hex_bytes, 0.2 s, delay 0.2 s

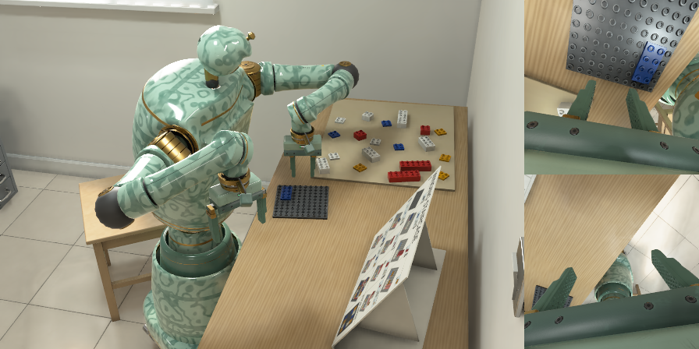R -97 910 1151, 1 100 0, -85 1 -53, 110. L 72 1084 1626, 0 100 0, -100 0 5, 46. Base. Camera 1144, -3 56 83, 100 5 0

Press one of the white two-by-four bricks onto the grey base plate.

8008008008008008000006536BF81B8067F875495C800800800
